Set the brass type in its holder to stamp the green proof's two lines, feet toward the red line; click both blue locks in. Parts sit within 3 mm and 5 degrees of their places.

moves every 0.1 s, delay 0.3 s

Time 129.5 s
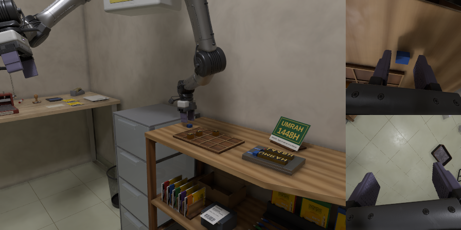C515 R389518434529594481514476404094e353483521 L518594564507599493572500569042e534513495

L501500500500500500500
L500500500
L500501500
L502508499500501500500
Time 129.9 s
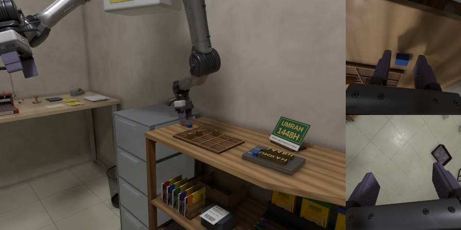C515 R389518434529594480514476404094e353483521 L517594565514598485572500569042e531514501

L504515498
L502515498500501500500
L500510499
L500505500
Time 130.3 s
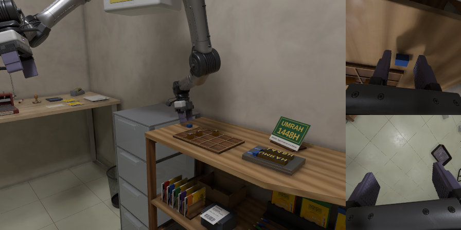C515 R389518434529594480514476404094e353483521 L517595565514598485572500569042e530514501

hold
hold
L500500500500500500460
L500500500500500500460
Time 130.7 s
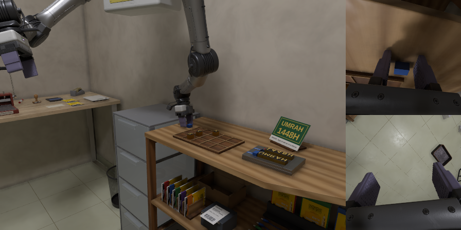C515 R389518434529594480514476404094e353483521 L518600564514598485573500568042e529514503

L500500500500500500460
L500500500500500500462
hold
hold
hold
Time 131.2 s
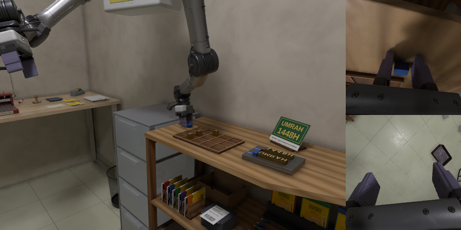C515 R389518434529594480514476404094e353483521 L518600564514598485573500568034e529514503

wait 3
L500492500
L500483500
L500474500
L500470500499497501500
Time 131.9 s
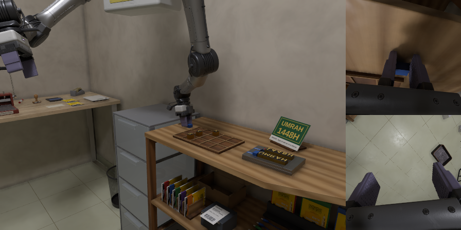C515 R389518434529594480514476404094e353483521 L518600564514598485573500568025e529514503

L500480500497479503500
L500493500494459506500
L501499500492450508500
L500500500492449508500
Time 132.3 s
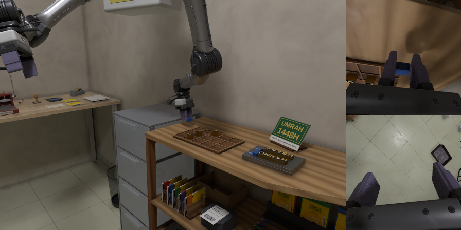C515 R389518434529594480514476404094e353483521 L518590565514598485572501569025e533514499

L500500500493449508500
L500500500492449508500
L501500501492449508500
L500500501492449508500
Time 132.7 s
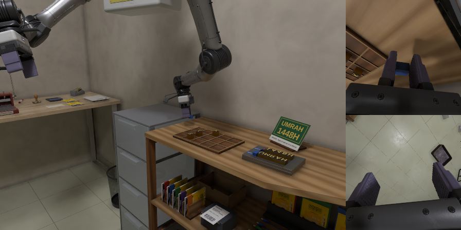C515 R389518434529594480514476404094e353483521 L518588564514598485512513598025e542511503

L500500500492449508500
L500500499492450508500
L500500500492449509500
L500500500492449509500
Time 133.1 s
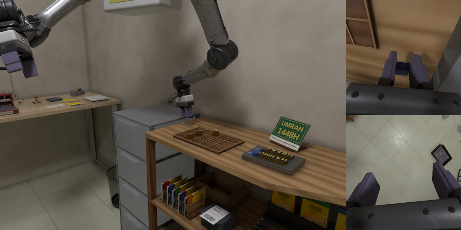C515 R389518434529594480514476404094e353483521 L518588565515598485439521576025e551506510

L500500501493449508500
L500500501493449508500
L500499500492449508500e508490517
L501497499492453507500
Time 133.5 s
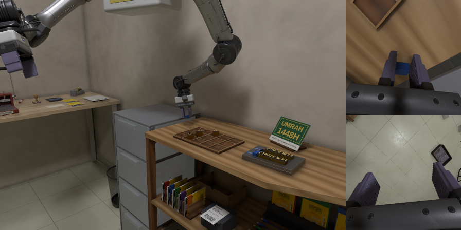C515 R389518434529594480514476404094e353483521 L518588564514598485402516509025e557501518

L506489491492471502500
L513481482492489496500
L522484469491498492500
L527490461490500491500
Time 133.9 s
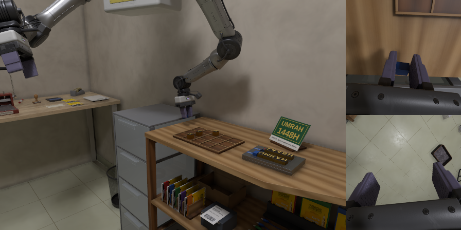C515 R389519434529594480514476404094e353483521 L518588564514598485421502439025e561496526

L531495456489501490500
L533497454489500489500
L533498453489500489500
L532498453489500490500
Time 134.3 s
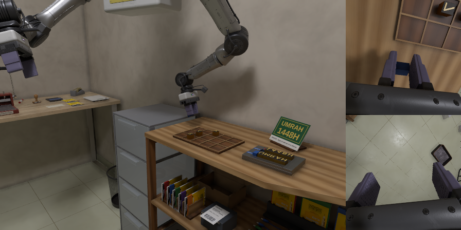C515 R389518434529594480514476404094e353483521 L526581552525593474427500431025e568492523

L532498454489500490500
L533498454489500490500e508496479
L533498454489500489500e507497479
L532498454489500489500e506497481
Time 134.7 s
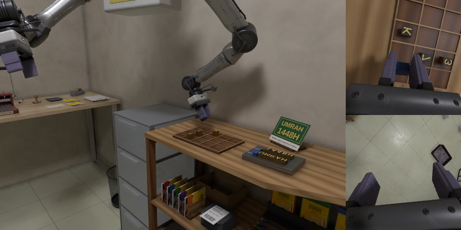C515 R389518434529594480514475404094e353483521 L541580532539583459427500431025e574489515

L531498454489500490500
L532498454489500490500
L532499454489500490500
L532499455489500490500
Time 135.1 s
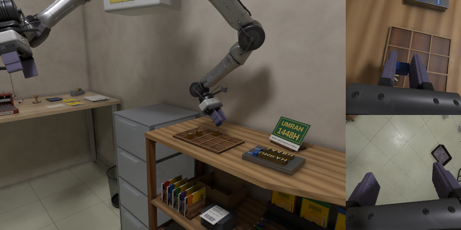C515 R389519434529594480514476404094e353483521 L555580512551568447427500431025e577488506

L532498455489500490500
L531499456489499489500
L527502460489499489500
L522506467490500490500
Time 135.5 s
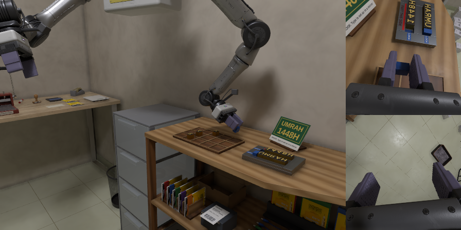C515 R389518434529594480514476404094e353483521 L569579492559550437427500431025e579487499

L517511476492500492500
L512514483493500494500
L505510492
L501504498
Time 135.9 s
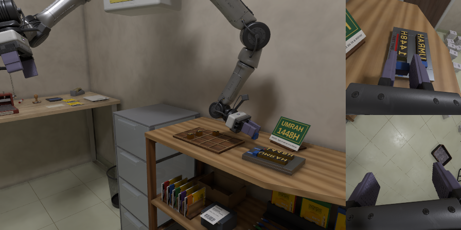C515 R389518434529594480514476404094e353483521 L581580475566529431428500431025e576490495

hold
hold
hold
L500500500500500499500
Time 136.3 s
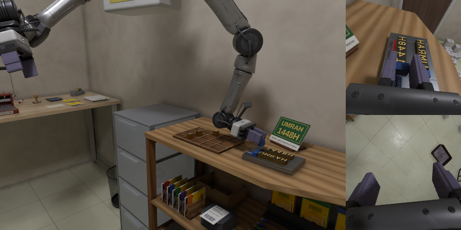C515 R389518434529594480514476404094e353483521 L584584470568521429428500431025e570495495

hold
hold
L500504500
L501507499
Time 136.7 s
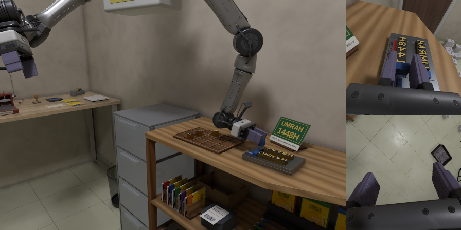C515 R389518434529594480514476404094e353483521 L584584470568521429428500431025e570495495

L502507498
L504505496
L504506497
L501508499
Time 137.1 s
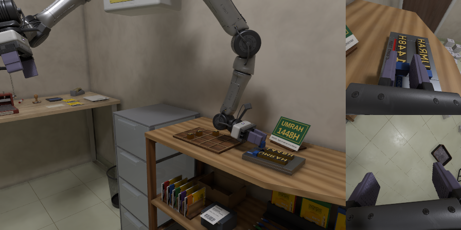C515 R389518434529594480514476404094e353483521 L584586469568521429428500431025e569496495

L499510501
L499509501
L500505500
hold
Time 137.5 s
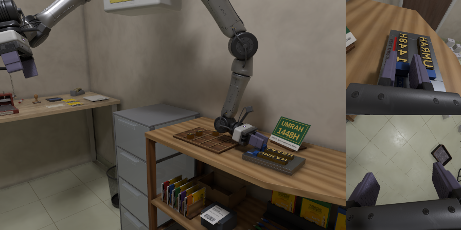C515 R389518434529594480514476404094e353483521 L585589469568521429428500431025e566498496

hold
hold
L501503499
L502506498
L503508497
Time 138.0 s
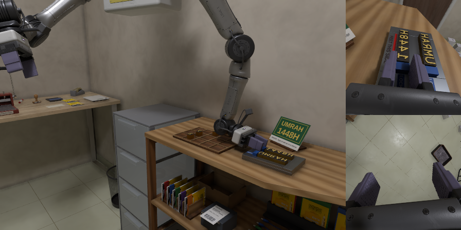C515 R389518434529594480514476404094e353483521 L585591469568521429428500431025e563500496

L504510497
hold
hold
L500500500500500500500
